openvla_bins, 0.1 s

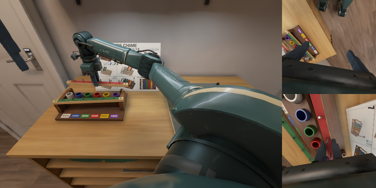R -235 -59 586, 1 79 62, 7 -62 78, 17. L -240 -24 147, 0 78 62, -67 46 -59, 110. Base. Head -48 38. Camera 442, 0 -78 -62

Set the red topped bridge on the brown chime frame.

125 131 129 128 128 128 21 128 128 128 128 128 128 255 128 128 128 128 128
